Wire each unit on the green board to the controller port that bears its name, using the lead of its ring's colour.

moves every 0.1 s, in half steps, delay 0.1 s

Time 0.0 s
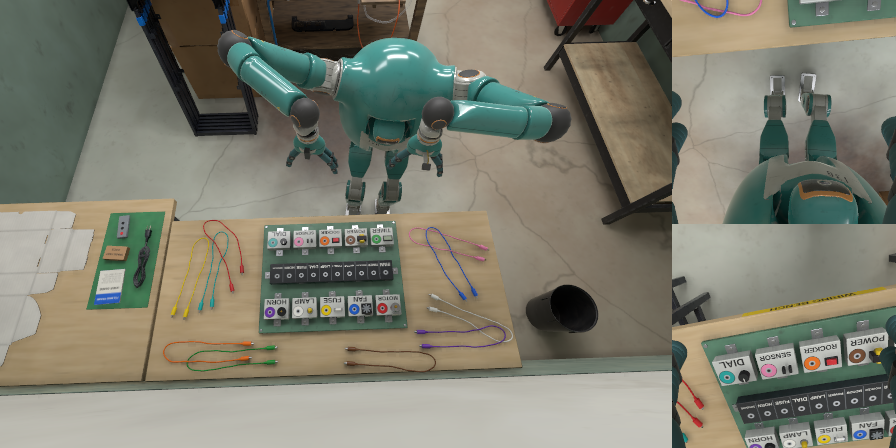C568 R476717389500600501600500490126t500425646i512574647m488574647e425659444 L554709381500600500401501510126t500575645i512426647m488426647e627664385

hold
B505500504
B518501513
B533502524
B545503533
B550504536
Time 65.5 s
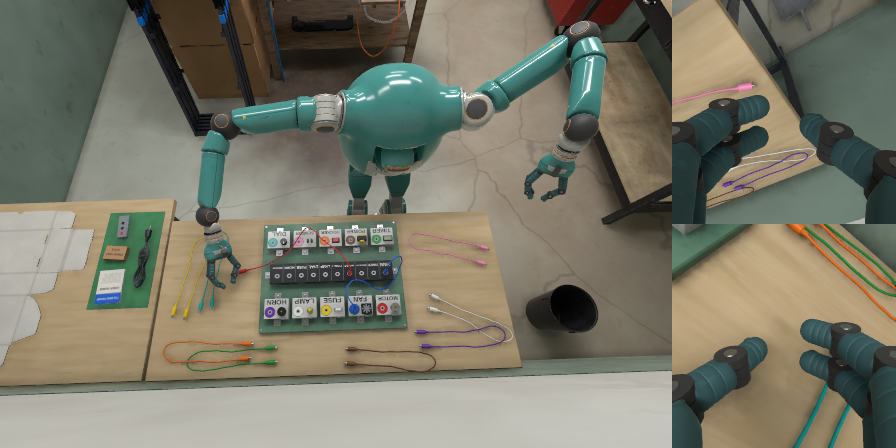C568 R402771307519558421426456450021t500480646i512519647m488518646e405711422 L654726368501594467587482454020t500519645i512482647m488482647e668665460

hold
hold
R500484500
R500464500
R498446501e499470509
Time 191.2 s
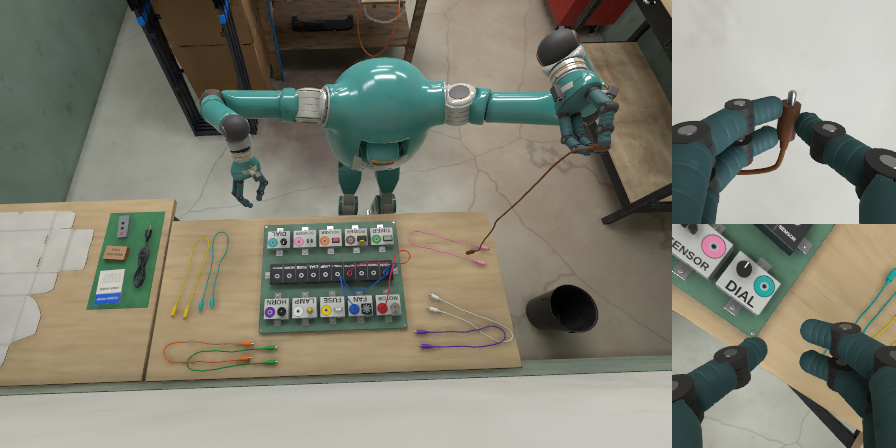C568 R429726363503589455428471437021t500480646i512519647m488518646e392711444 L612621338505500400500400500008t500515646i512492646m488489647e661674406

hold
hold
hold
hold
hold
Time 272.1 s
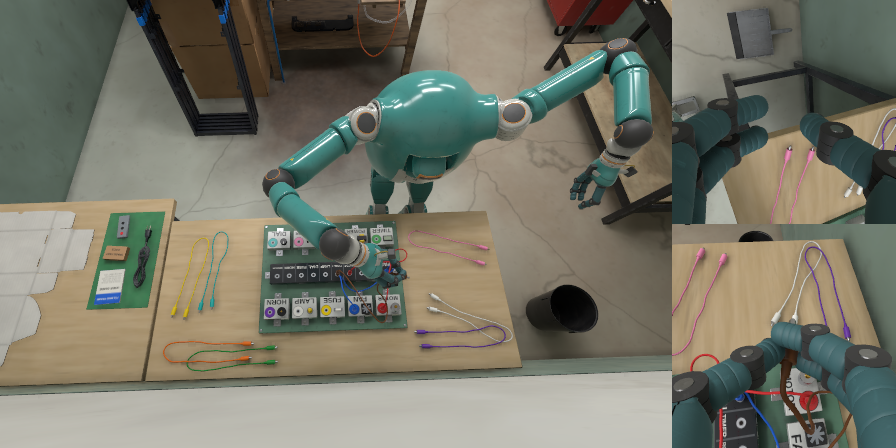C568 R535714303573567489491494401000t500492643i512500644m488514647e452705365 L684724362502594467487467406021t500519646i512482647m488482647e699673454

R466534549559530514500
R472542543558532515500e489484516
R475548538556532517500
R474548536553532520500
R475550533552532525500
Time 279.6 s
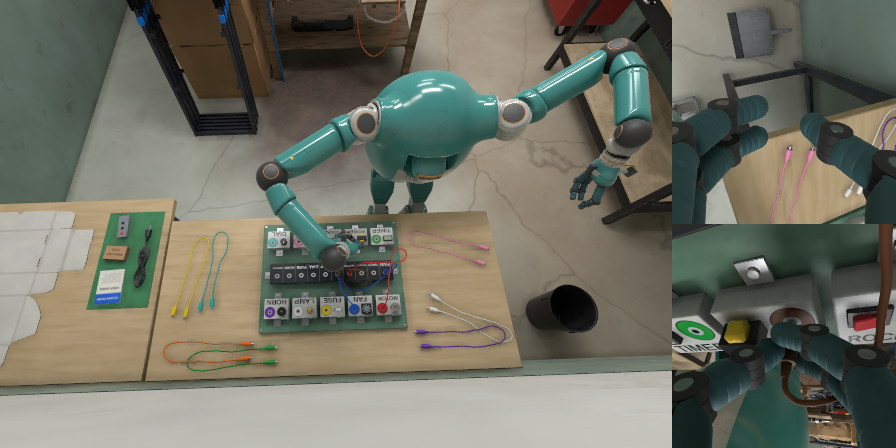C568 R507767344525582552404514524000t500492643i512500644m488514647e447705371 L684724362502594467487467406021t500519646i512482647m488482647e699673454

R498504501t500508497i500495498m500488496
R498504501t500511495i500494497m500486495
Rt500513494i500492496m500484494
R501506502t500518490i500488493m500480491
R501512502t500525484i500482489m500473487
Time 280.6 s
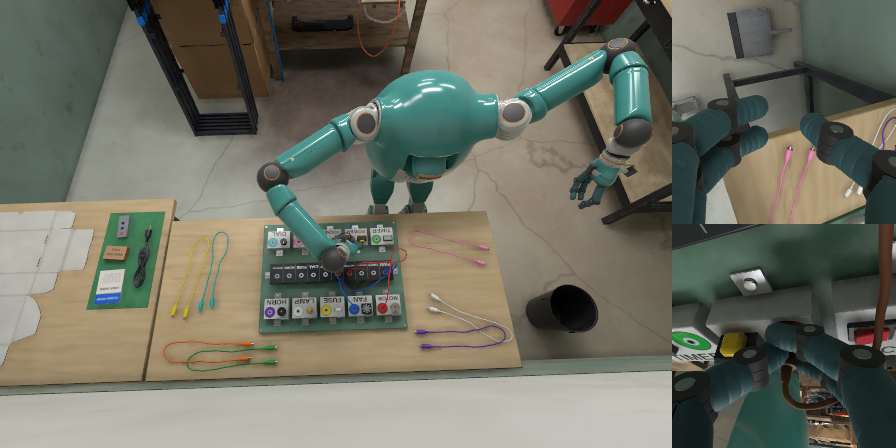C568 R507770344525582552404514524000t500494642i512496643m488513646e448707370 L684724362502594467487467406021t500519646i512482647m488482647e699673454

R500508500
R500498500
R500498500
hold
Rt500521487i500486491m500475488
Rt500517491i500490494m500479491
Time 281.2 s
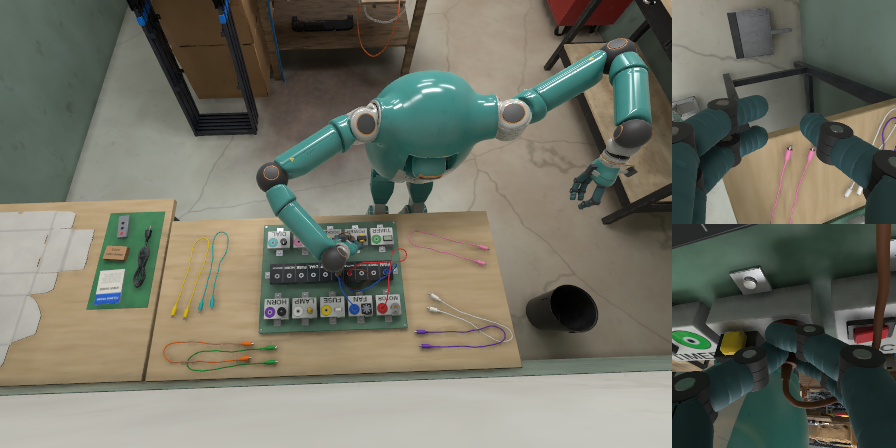C568 R507769344525582552404514524000t500494642i512496643m488513647e447707371 L684724362502594467487467406021t500519646i512482647m488482647e699674454

Rt500514494i500493496m500481493
Rt500508496i500499498m500486494
Rt500497501i500511502m500496498
Rt500489502i500518503m500503499
Rt500488503i500518503m500504499
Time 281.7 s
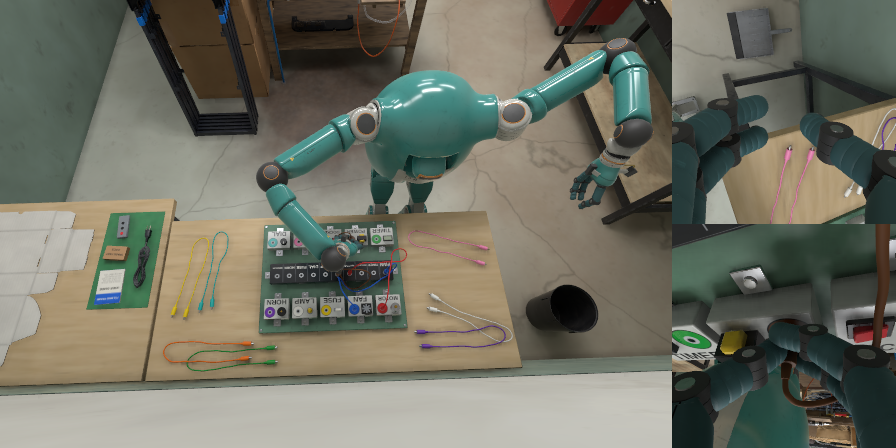C568 R507769344525582552404514524000t500493643i512500644m488514647e447706371 L684724362502594467487467406021t500519646i512482647m488482647e699673454

Rt500488503
Rt500495501m500503500
Ri500505501
Rt500496501i500505502
Ri500505501
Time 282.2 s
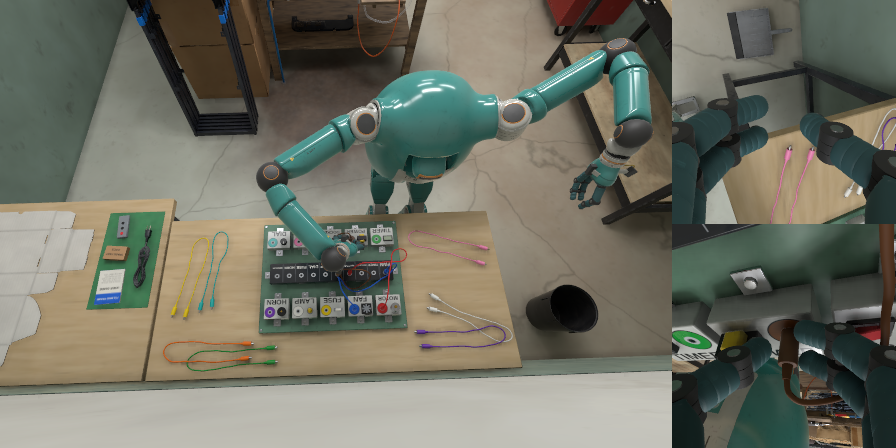C568 R507769343525582551404514524016t500483645i512515646m488518646e447706371 L684724362502594467487467406021t500519646i512482647m488482647e699673454

Ri500506502
hold
Rt500495502i500506502
R500498500m500501501
R499486498i500507502
R498468494t500495501
R496448489i500499500
R491436484t500501499i500497499
R490432482t500503499i500496499
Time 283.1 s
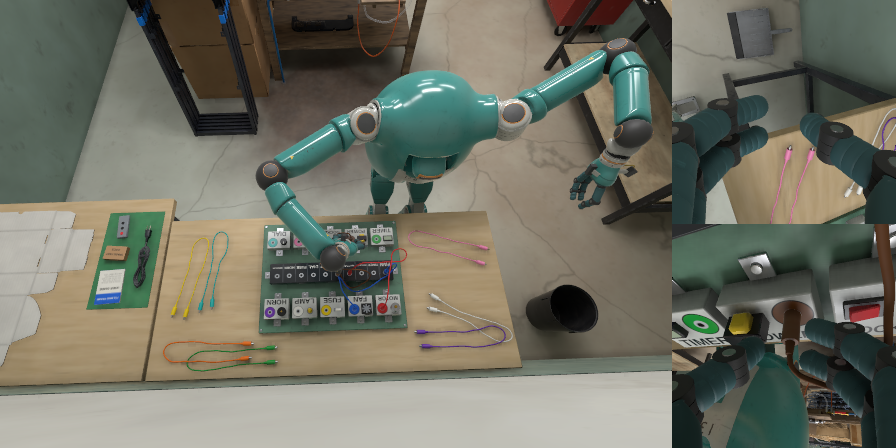C568 R506762342525582551404514524024t500478646i512522648m488518647e447704371 L684724362502594467487467406021t500519646i512482647m488482647e699673454

R492432484
R494446489m500499500
R496460493
R499480496
hold
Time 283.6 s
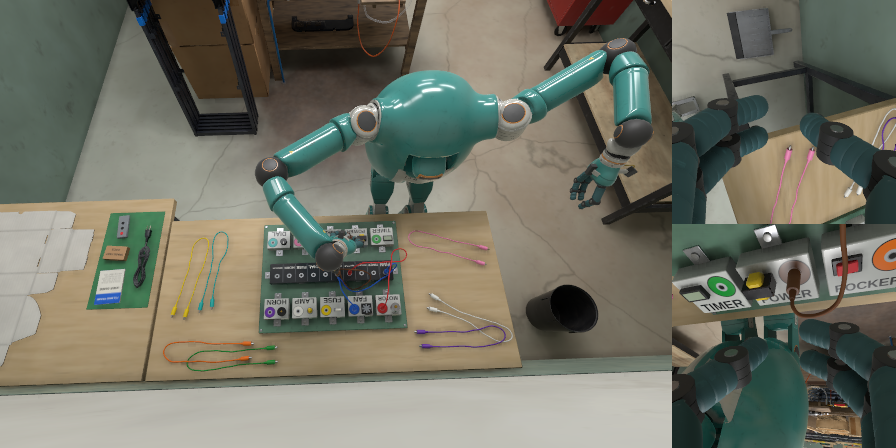C568 R504746339525582551404514524020t500481645i512518647m488518647e448699370 L684724362502594467487467406021t500519646i512482647m488482647e699673454

hold
hold
B495500500
B483500500
B469500500
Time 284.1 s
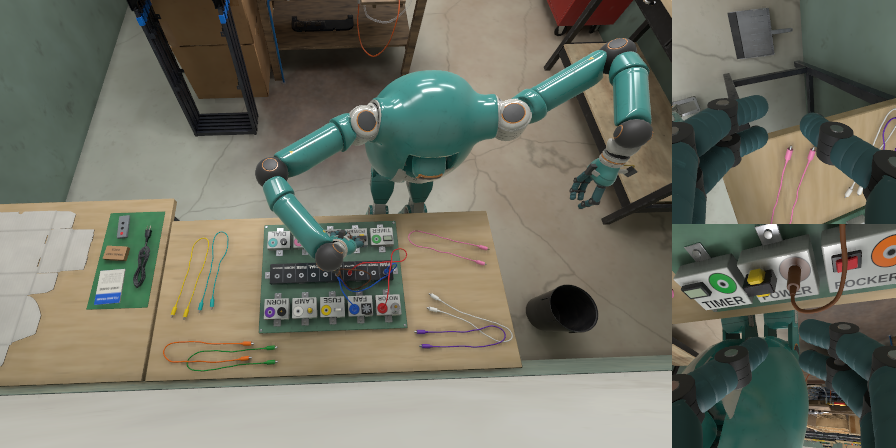C568 R504746339525582552404514524020t500481645i512518647m488517647e448699371 L684725363502595467487468406021t500519646i512482647m488482647e699673455

B460500501
R499496509 B461500501
B474500500
hold
hold
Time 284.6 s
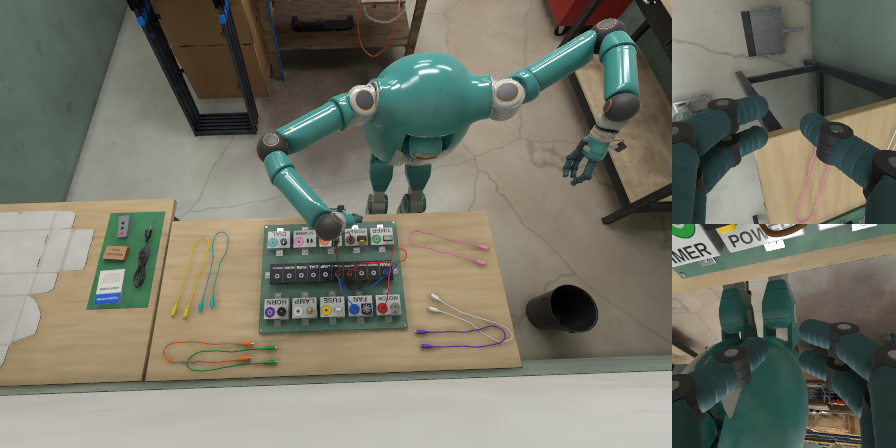C568 R503745359525582551404514524020t500481645i512518647m488517647e448699388 L683724383502594466487467406021t500519646i512482647m488482647e698673473

hold
hold
hold
hold
hold
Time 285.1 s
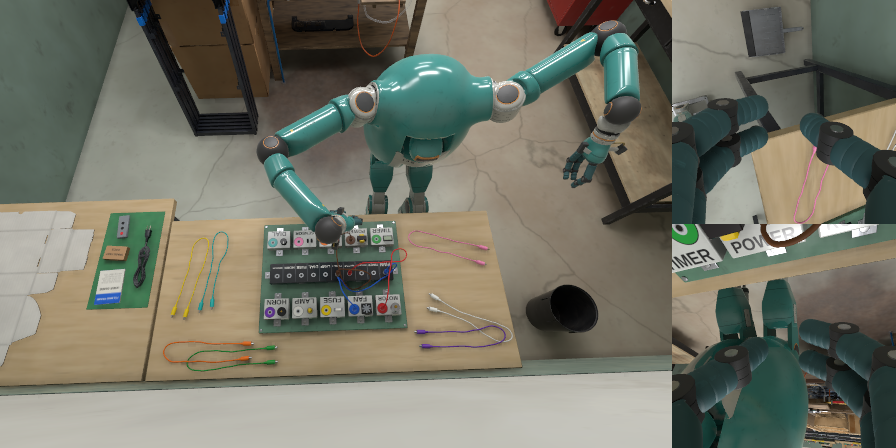C568 R504745357525582551404514524020t500481645i512518647m488517647e448699388 L683724380502594467487467406021t500519646i512482647m488482647e698673472

hold
hold
R521496499496496495500i500501500m500501500 L516498510499492503500e499510511
R545492496492492488500 L534498514500482506500e500520519
R571488493484486482500 L549500520499470511500e500528525
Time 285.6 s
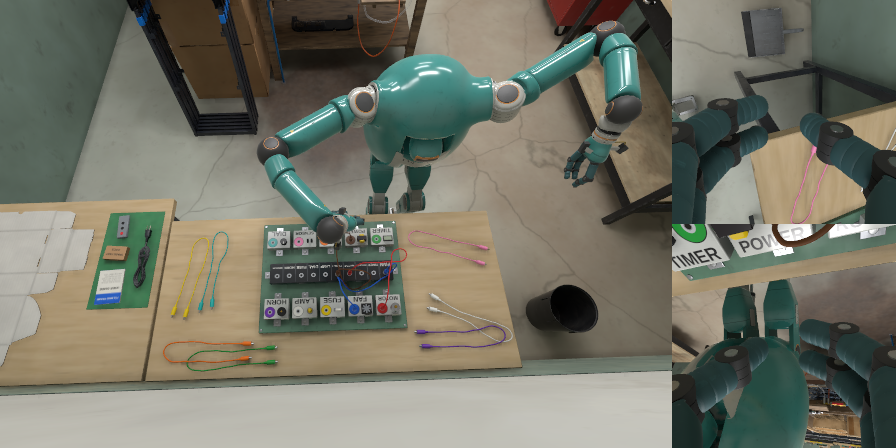C568 R507745356526582550404517522020t500481645i512518647m488518647e448699387 L685724381502594467492467406021t500519646i512482647m488482647e698674473

R592488493477478476500 L554502522501460515500e502536525
R611488493468472468500 L561500526501454516500e498530526
R624492493462466462500 L564502527500450519500e490516527
R625492490455462460500 L557500525499454515500e487504525
R623496491451462461500 L549500522500464513500e498522513
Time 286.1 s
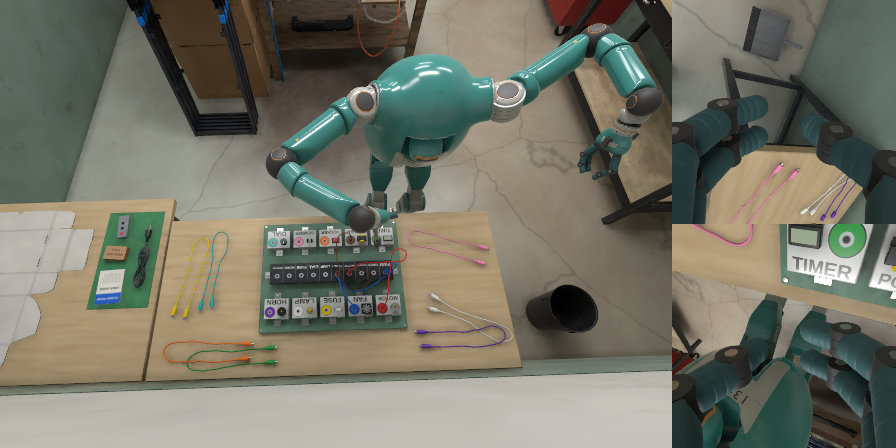C568 R536742354539585535411545489020t500481645i512519647m488518647e454702380 L701724388501594467535468412021t500519646i512482647m488482647e697682481

R618500493450462464500 L544500517501472510500e513554502
R609502493450464468500 L536502513500480506500e524580490
R609500492444464472500 L521502508501488502500e519562487
R613502492441462475500
R615510492438462478500
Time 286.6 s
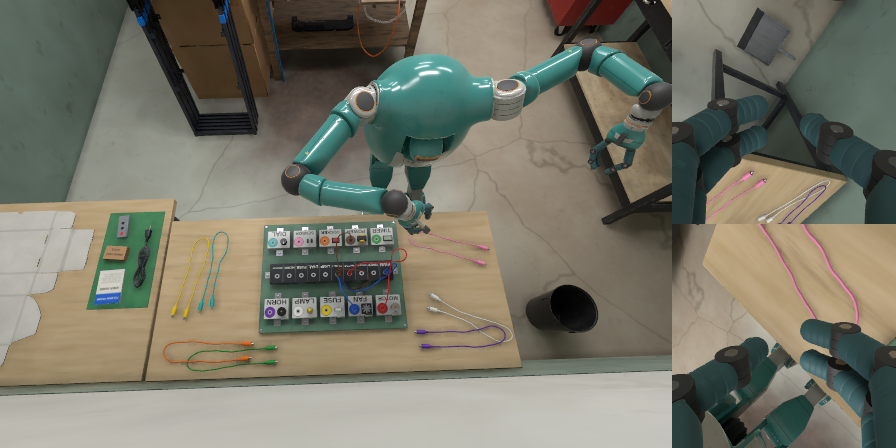C568 R568742352556582511441549436020t500481645i512519647m488518647e465709370 L710725392502594467554471421021t500519646i512482647m488482647e700695481

R615510492437464481500
R618518493436466483500
R620528492433466488500
R617546491432470493500
R611560491435472494500
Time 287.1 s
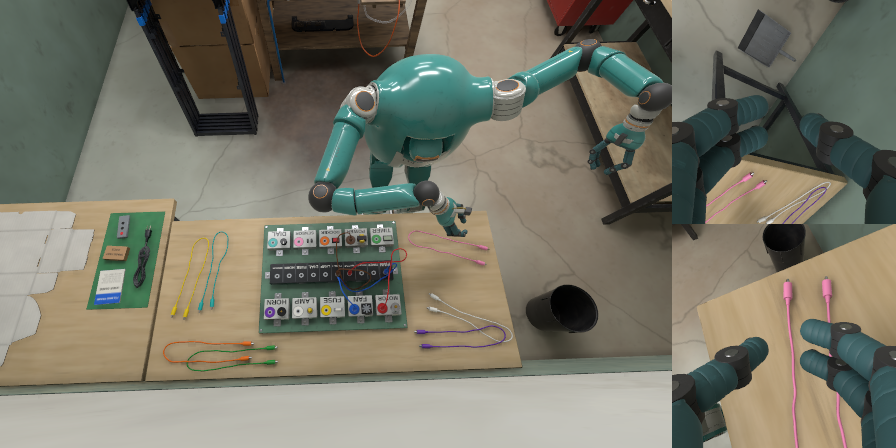C568 R600747349568572485474505404020t500481645i512519647m488518647e485717361 L710724392502594467554471421021t500519646i512482647m488482647e700695481

R599570493442476498500
R582574492449484500500
R560566491462490500500
R539556491473492502500
R527550491484496503500
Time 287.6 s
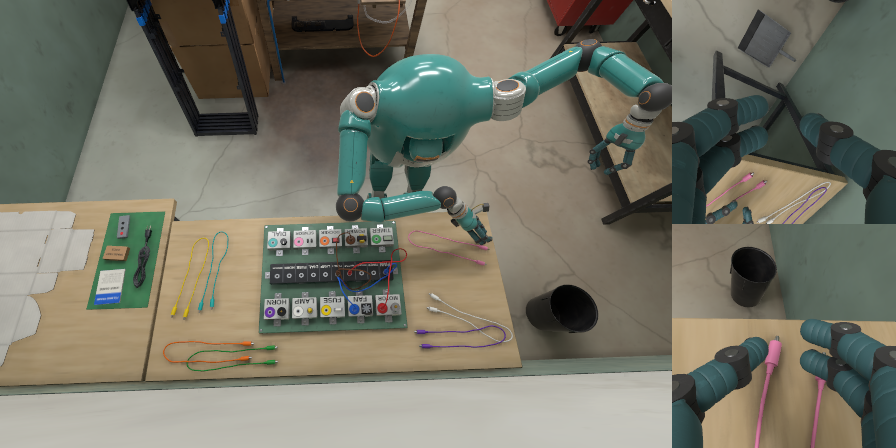C568 R624764347574559468491461408020t500481645i512519647m488518647e505731359 L710724392502594467554471421021t500519646i512482647m488482647e700695481

R518544492
R509530495497500499500
R503512497
hold
hold
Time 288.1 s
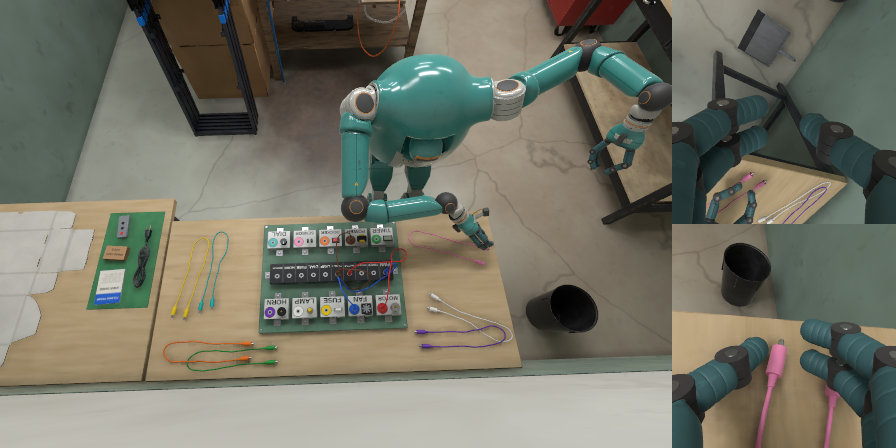C568 R627772346574558466493456410020t500481645i512519647m488518647e510737361 L710724392502594467554471421021t500519646i512482647m488482647e700695481

R496520495501502502500
R495538491
R498540494500502500500
R499532498
R499528498
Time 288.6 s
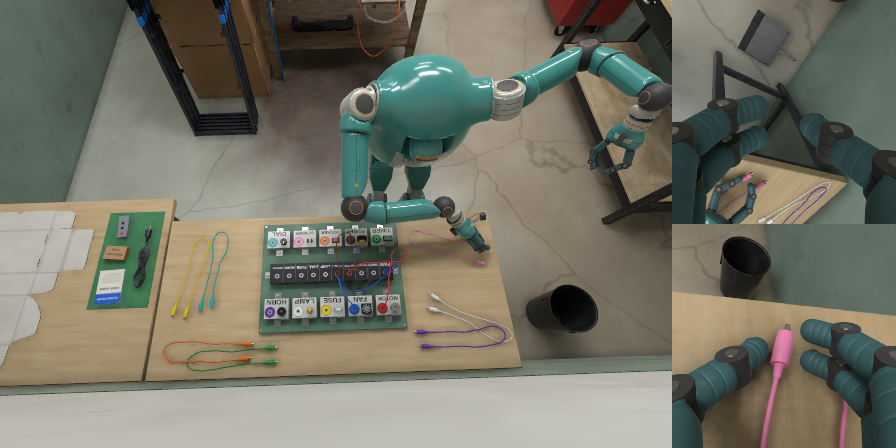C568 R627779344573558465492456410020t500481645i512519647m488518647e510740363 L710724392502594467554471421021t500519646i512482647m488482647e700695481

R497524499t500498501
R496524495t500501502i500495500m500495500
Rt500500502m500494500 L501500497
Rt500500503i500495500m500499500
Rt500500503i500494500
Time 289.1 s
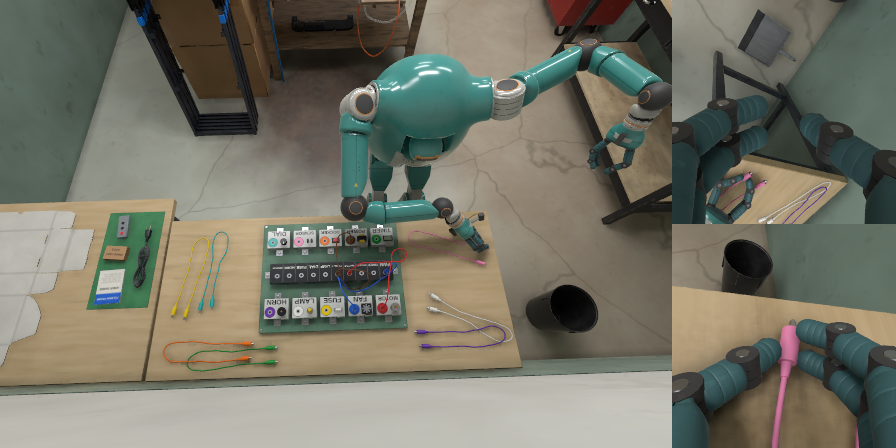C568 R627781345575557465492456410008t500490643i512515647m488515647e509743364 L710724393502594467554471421021t500519646i512482647m488482647e700695481

Rt500494503i500494500m500501499
Rt500493502i500494500
R495514491i500494500
Ri500494500
Rt500503500i500494497m500493498
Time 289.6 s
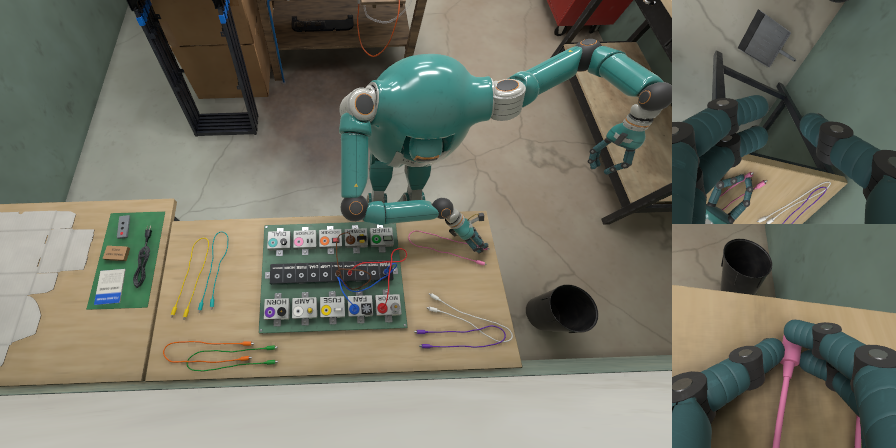C568 R627781345574557465492456410004t500492643i512507647m488517647e509743364 L710724393502594467554471421021t500519646i512482647m488482647e700695481

Rt500512495i500490494m500487495
R494510494t500518491i500486491m500482492
R496488495t500515492i500489493m500481492
R496466495t500514493i500489494m500480492e499468485
R499448498t500511495i500492496m500482493
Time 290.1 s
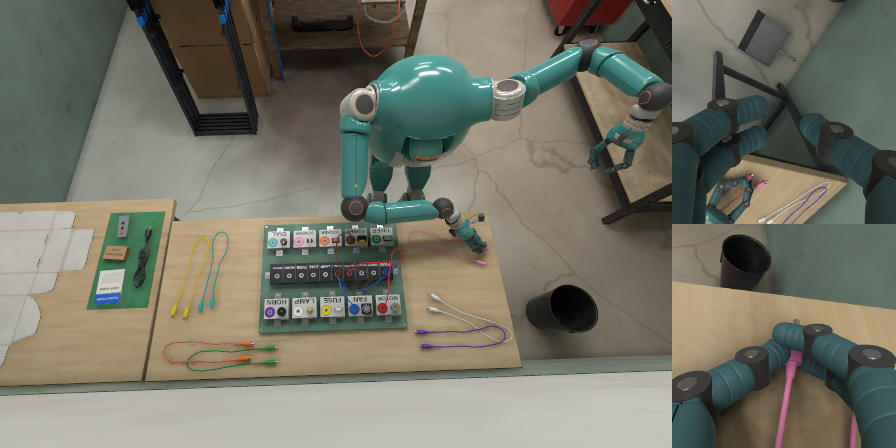C568 R626781344573558465492456410000t500496642i512501643m488517647e509742363 L710724392502594467554471421021t500519646i512482647m488482647e700695481

R500450500t500505498i500497498m500487495
R501470502t500502500i500499500m500490497
hold
R500500500t500504499
Rt500505498i500497499
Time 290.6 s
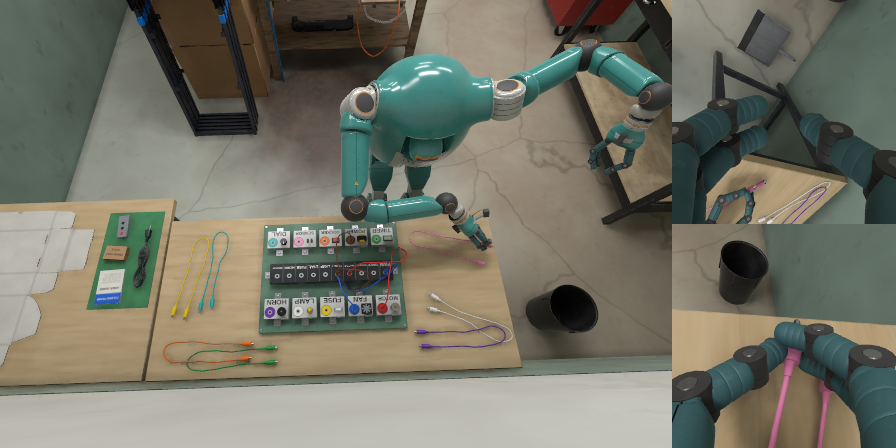C568 R626771344573558465492456411000t500494643i512502644m488516647e509736361 L710724392502594467554471421021t500519646i512482647m488482647e700695481

R500496500
R500478500
R496458499504502499500
R475438500513510496500
R449426500523520492500
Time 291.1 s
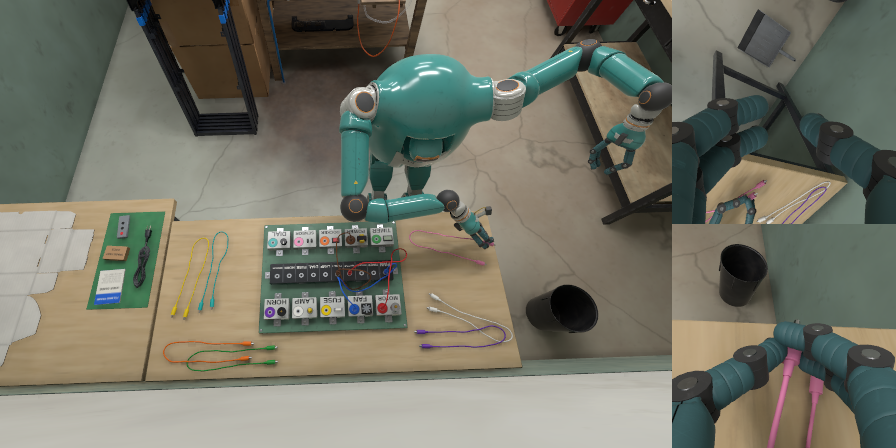C568 R625765344573558465490459410000t500494643i512502645m488516647e509733360 L710724392502594467554471421021t500519646i512482647m488482647e700695481

R426426499532528489500
R410434500539534485500t500508496i500495498m500488496
R398450502541538484500t500511495i500494497m500486495
R391462500543540484500t500513494i500492496m500484494
R391474500545542483500t500514492i500491495m500483493e406492533
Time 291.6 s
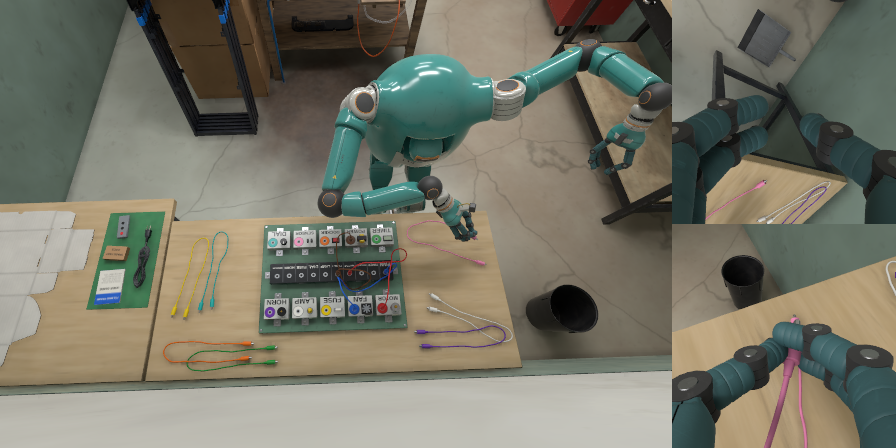C568 R602747344570562463459493409000t500494643i512501644m488516647e491728361 L710724392502594467554471421021t500519646i512482647m488482647e700695481

R389482501547544482500t500516491i500489494m500480492
R391488500545544483500
R394492499545546483500t500516491i500489494m500479491
R397494500544546481500
R399496502542546482500
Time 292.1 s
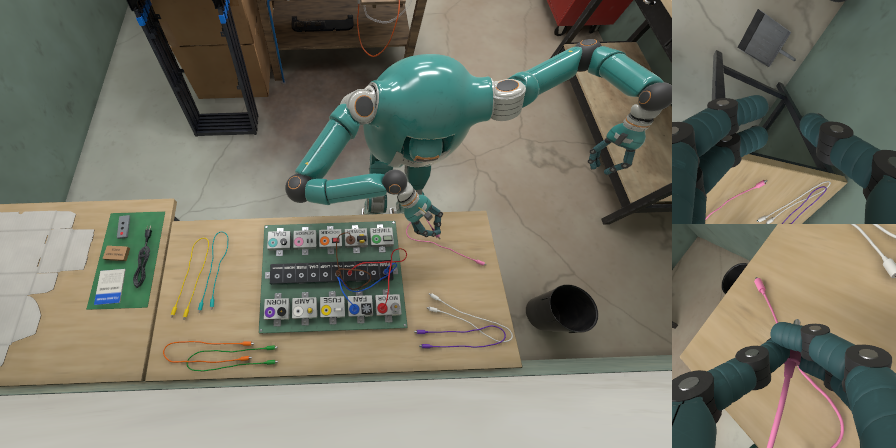C568 R571743344565567463428536441000t500495643i512500644m488516647e465726373 L710724392502594467554471421021t500519646i512482647m488482647e700695481

R401498501542548482500
R401498499542548482500t500514492i500491495m500481492
R399500500542548482500t500508496i500496498m500486495e431454584
R399500502541550482500t500505498i500499499m500489496
R399500502540550481500
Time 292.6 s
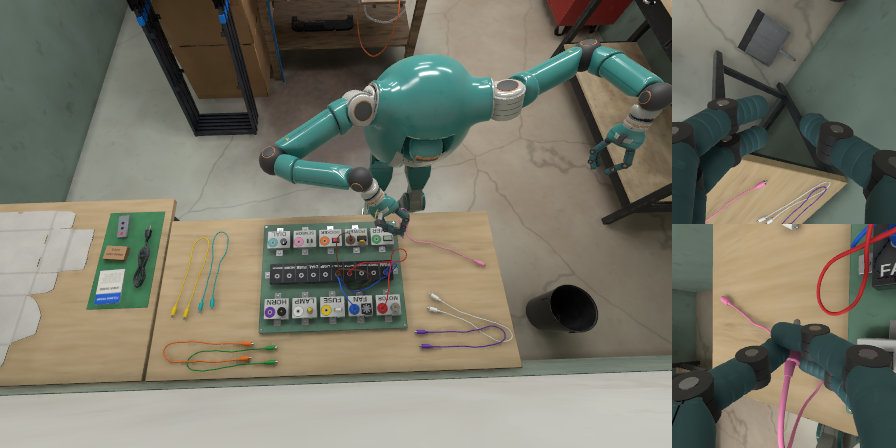C568 R546742345560571462422562491000t500495643i512500644m488516647e444719394 L710724392502594467554471421021t500519646i512482647m488482647e700695481

R403500500538548481500
R416500500531542486500
R433502501525534487500
R439502501524530490500e502394556
R451502506522524491500e530344545
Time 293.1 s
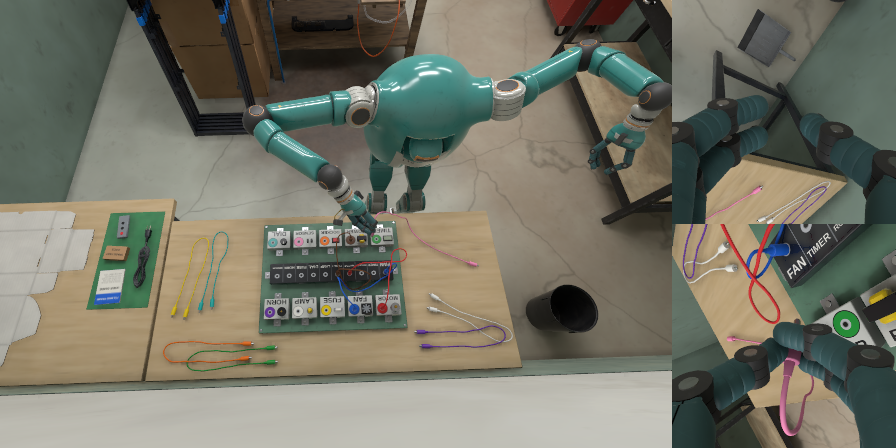C568 R521742345555574462442567546000t500494643i512501644m488516647e434699417 L710724392502594467554471421021t500519646i512482647m488482647e700695481

R456500502516522492500
R454500496513522494500
R457500497513520494500 L500502500
R458502501513520494500
R446502503518526490500
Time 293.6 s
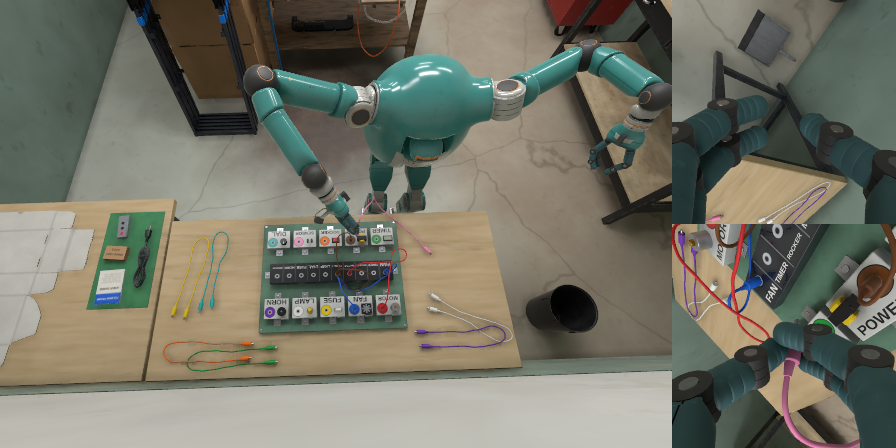C568 R508742345552576461458562566000t500494643i512501644m488516647e441670425 L710724392502594467554471421021t500519646i512482647m488482647e700695481

R421504503527540485500
R399506502532550483500
R387510501534552482500
R383518503532550483500
R387526503529548484500
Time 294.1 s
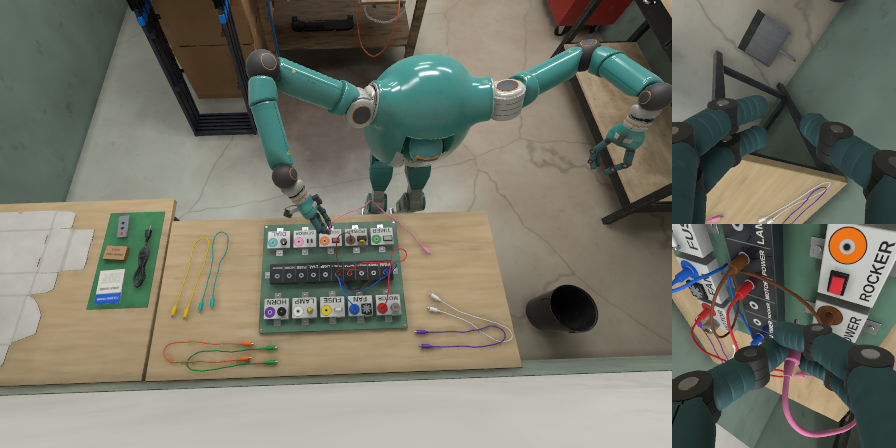C568 R483744345548579461499544590000t500494643i512501644m488516647e444664432 L710724392502594467554471421021t500519646i512482647m488482647e700695481

R396534503527546485500
R412540502522538489500
R431546502516530491500
R458546501511520494500
R481542500508512497500
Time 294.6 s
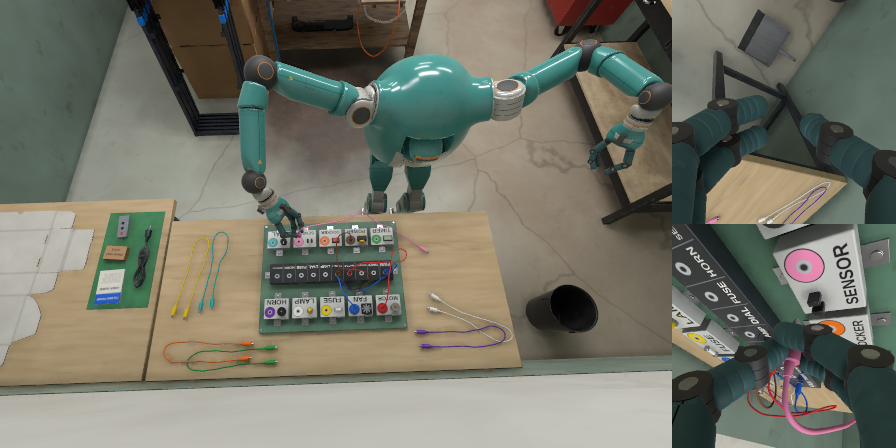C568 R460753345544581461535525590000t500494643i512501644m488516647e442668431 L710724392502594467554471421021t500519646i512482647m488482647e700695481

R494540500504508499500
R500532500
hold
R501504502
hold
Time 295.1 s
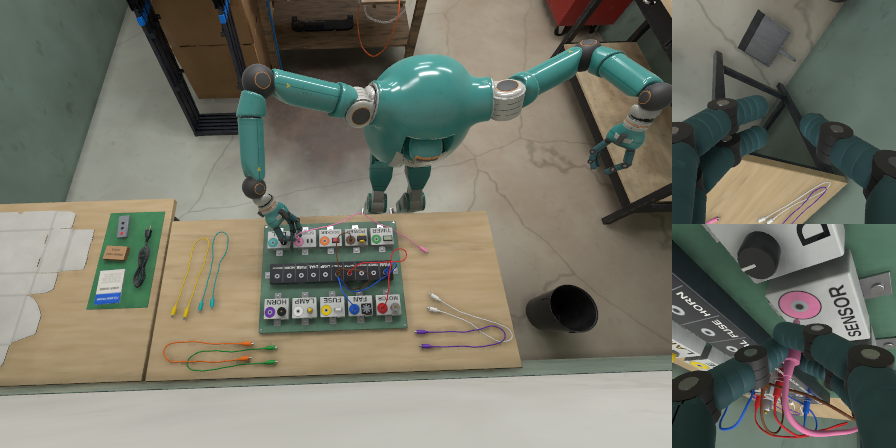C568 R457762345543582461541521589000t500494643i512501644m488516647e440672428 L710724392502594467554471421021t500519646i512482647m488482647e700695481

hold
hold
R499508498502500499500
R497514497
R497516499502500499500
R500514500
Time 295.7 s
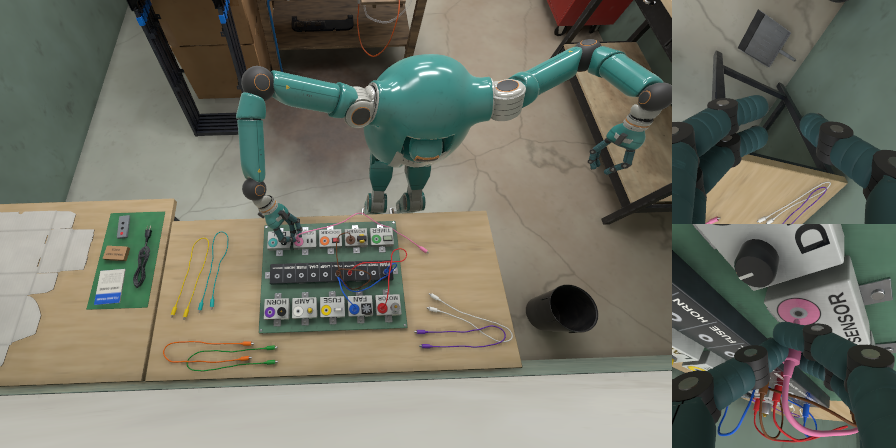C568 R457764345543582462541520589000t500494643i512501644m488516647e439674428 L710724392502594467554471421021t500519646i512482647m488482647e700695481

R500512500
R500508500
R500506500
R500504500
Rt500509496i500495498m500488496
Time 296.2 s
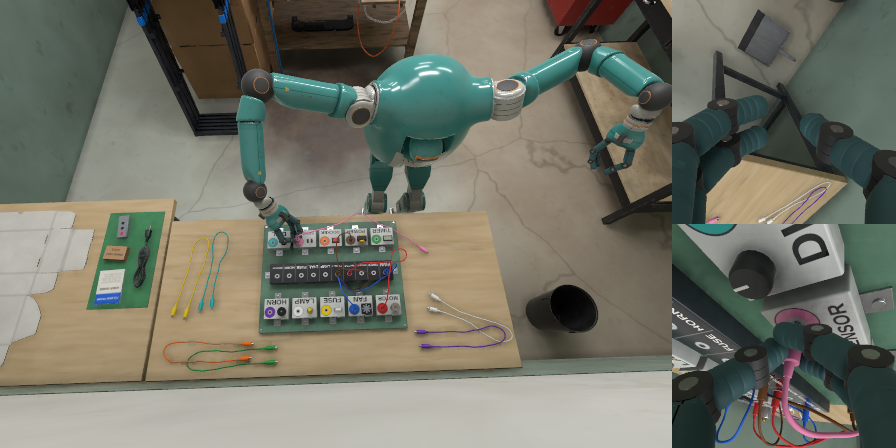C568 R457767345543582462541520589000t500494643i512501644m488516647e438675427 L710724392502594467554471421021t500519646i512482647m488482647e700695481

Rt500511495i500494497m500486495
R500504500t500515492i500490495m500482493
R500510500501500502500t500522486i500484491m500475489
R500518500501500504500t500525483i500482489m500472487
R502522499501500504500
R502526499
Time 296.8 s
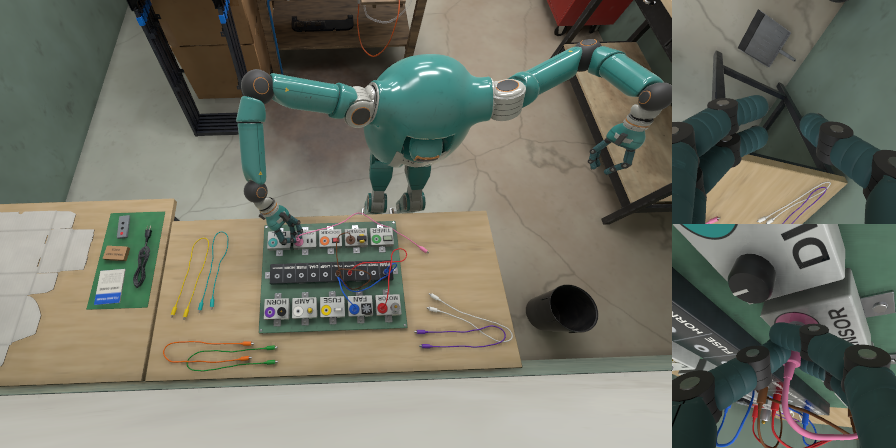C568 R457768345542583462541520589000t500496642i512499643m488516647e438676427 L710724393502594467554471421021t500519646i512482647m488482647e700695481

R500520500501500502500
R500516500
R500506500
R500498500
R502498499
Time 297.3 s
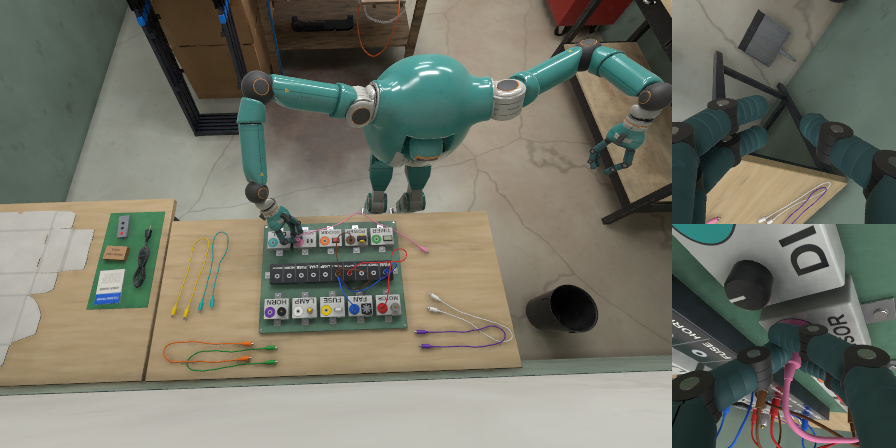C568 R457769345541583462541520589000t500497642i512498643m488516647e438676426 L710725393502594467554471421021t500519646i512482647m488482647e700695481

R502498499
Rt500521487i500486492m500474488
Rt500516491i500490494m500478491
Rt500511495i500494497m500483494
Rt500509496i500496498m500486495
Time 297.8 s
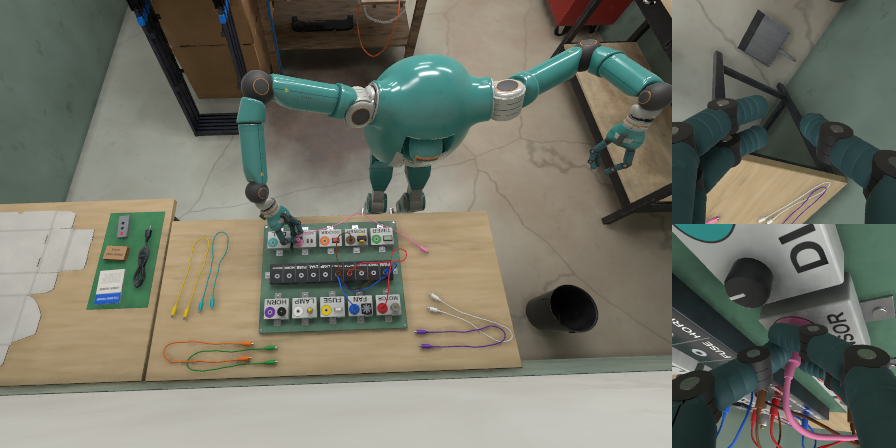C568 R457768345541583463541520589000t500496642i512499643m488516647e438676427 L710724392502594467554471421021t500519646i512482647m488482647e700695481

Rt500505498i500498499m500492498
Rt500501499i500499499m500499500
Rt500499499i500500499m500501499
Rt500498499i500501499m500502499
Rt500497499i500503499m500503499
Rt500493501i500511501m500505500
Rt500491503i500514503
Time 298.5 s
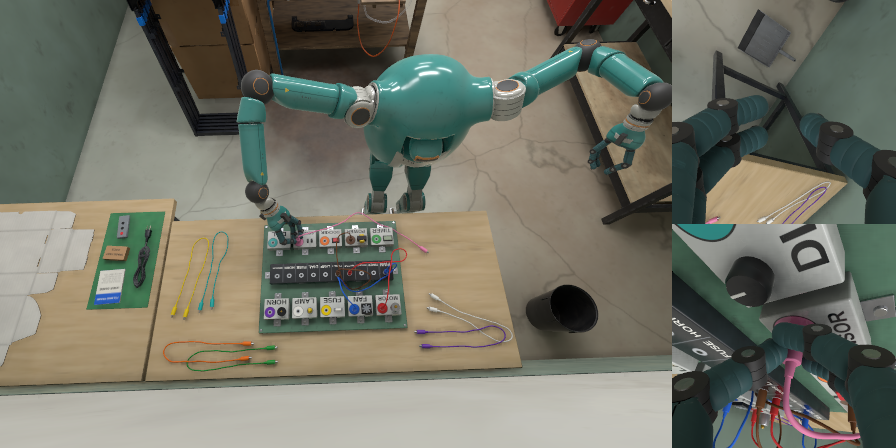C568 R457768345541583463541520589000t500493642i512501643m488519647e438676427 L710724392502594467554471421021t500519646i512482647m488482647e700695481

Rt500492503i500513503m500501500
Rt500494502m500497500
Rt500496501m500495500
Ri500502501
hold
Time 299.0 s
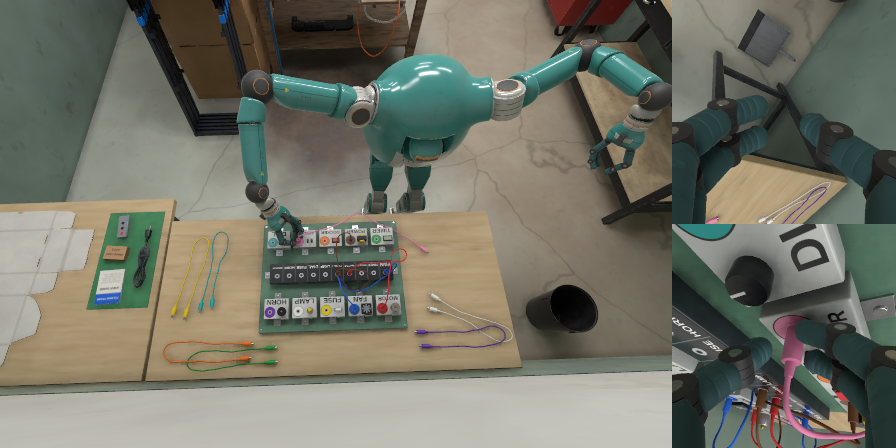C568 R457768345541583463541520589018t500483645i512516646m488520647e438676427 L710724392502594467554471421021t500519646i512482647m488482647e700695481

Ri500501500
Ri500501500
Rm500499499
R498492501m500498499
R495478504
R492458507
R489442510m500499500
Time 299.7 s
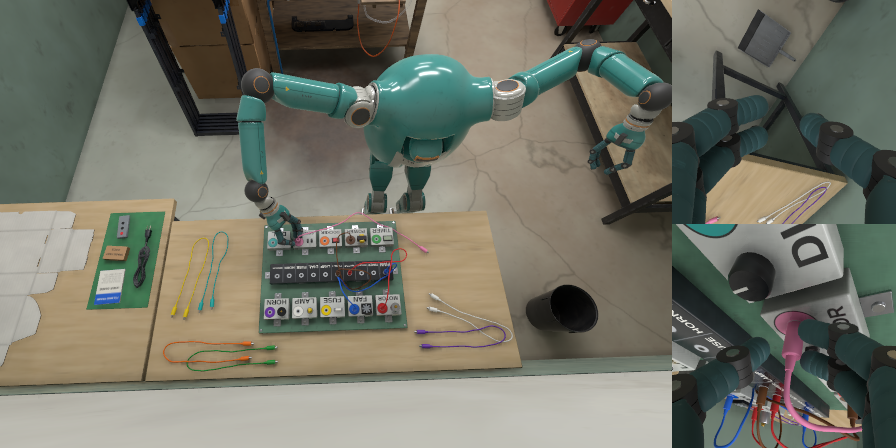C568 R457766345541583462541520589018t500482645i512517647m488518647e439674427 L710724392502594467554471421021t500519646i512482647m488482647e700695481

R489436510
R489434510m500501500
R489442510
R490454508
R495470504
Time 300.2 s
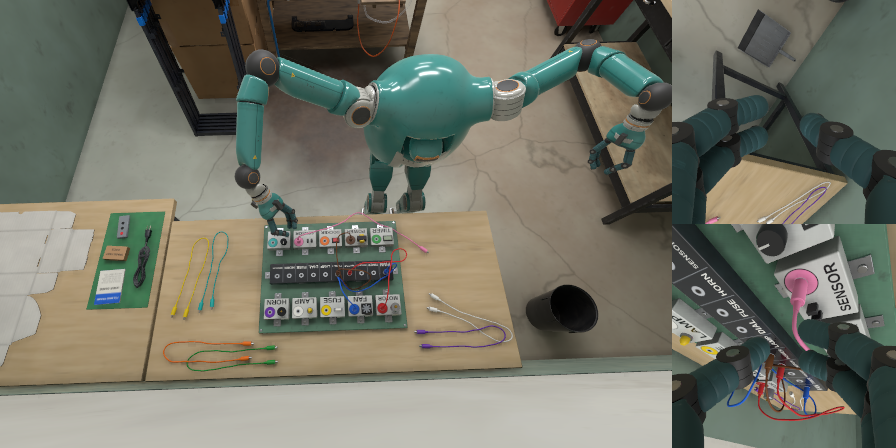C568 R454749348541583462541520589018t500482645i512517647m488517646e444664433 L710724392502594467554471421021t500519646i512482647m488482647e700695481

hold
hold
hold
hold
B499500500
B490500500
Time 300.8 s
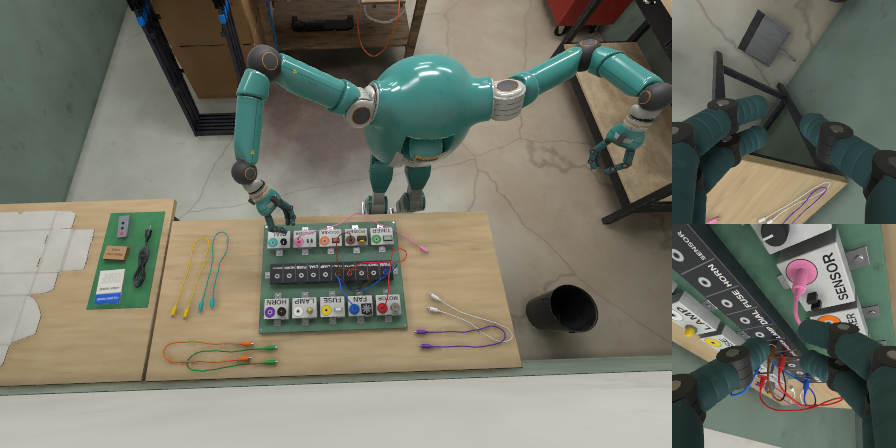C568 R453746348541583463541520589018t500482645i512517647m488518646e445662434 L710724392502594467554471421021t500519646i512482647m488482647e700695481

B475500500
R499496509500500500500 B462500500
L500496513498500501500 B457500500
B461500499
B475500499
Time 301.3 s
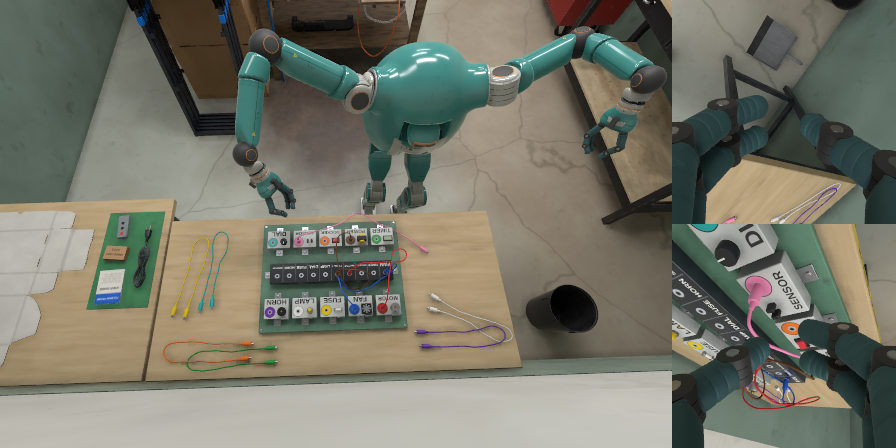C568 R452745366541583463541520589018t500482645i512517647m488518646e445662448 L709724410502594467554471421021t500519646i512482647m488482647e699695495

R501504491
hold
hold
hold
hold
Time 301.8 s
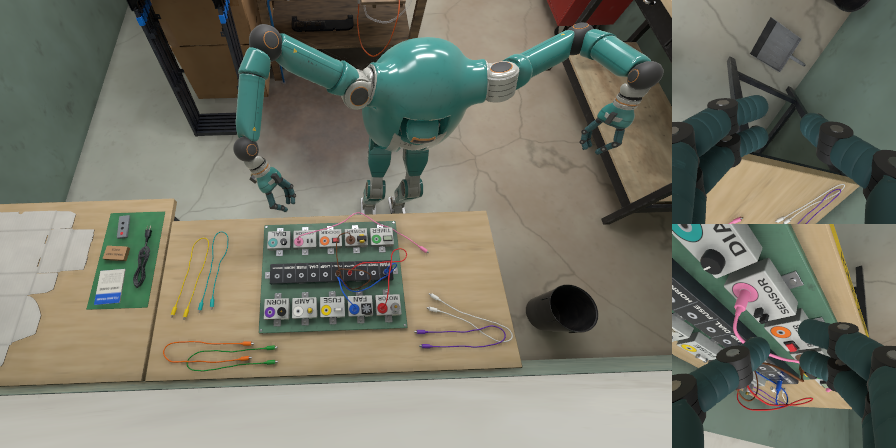C568 R452746368541583463541520589018t500482645i512517647m488518646e444662454 L709725412502594467554471421021t500519646i512482647m488482647e699695501

hold
hold
hold
R501500497499502498500
R510502491498506494500
